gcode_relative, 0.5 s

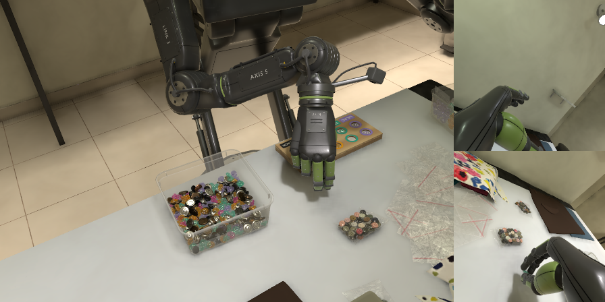R 521 -32 39, 3 1 -100, 91 -42 2, 2, tips 15 39 124, 24 56 126, 6 57 126, -10 42 57, -22 41 52. L 545 133 389, 38 -92 -11, -91 -35 -22, 96, tips 15 12 123, 21 -106 124, 4 -106 125, -13 -107 122, -28 -104 102. Camera 1066 -311 602, -77 15 -62, 26 96 -9

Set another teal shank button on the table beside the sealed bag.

T1 G91 G1 X0.2 Y3.1 Z-3.2 A-0.2 B1.1 C-1.8 S0.0
T2 G91 G1 X-0.3 Y-0.2 Z0.2
